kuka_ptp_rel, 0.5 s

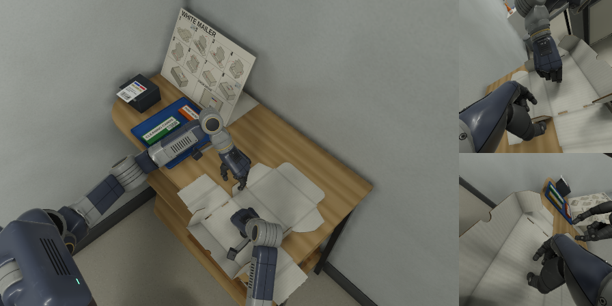R joints 22 59 -53 80 69 -82 -44, 539 -31 866, 15 -2 -99, 13 99 0, 15, tips 13 24 123, 15 66 124, 7 43 73, -10 40 65, -21 39 58. L joints 14 80 -44 45 78 -96 -52, 608 92 948, -6 5 -100, -18 98 7, 25, tips 15 -19 124, 15 -75 125, 6 -44 74, -10 -40 66, -21 -39 59. Torso joints 478. Base. Camera 138 -393 2019, 41 43 -80, 73 -68 0

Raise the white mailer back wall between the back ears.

R: PTP_REL {A1 0.03, A2 -0.02, A3 -0.01, A4 0.08, A5 -0.02, A6 -0.01, A7 0.04}
R: GRIP(23.1)
L: PTP_REL {A1 -4.96, A2 4.13, A3 -0.60, A4 -13.01, A5 -0.89, A6 0.55, A7 -6.60}
L: GRIP(25.6)
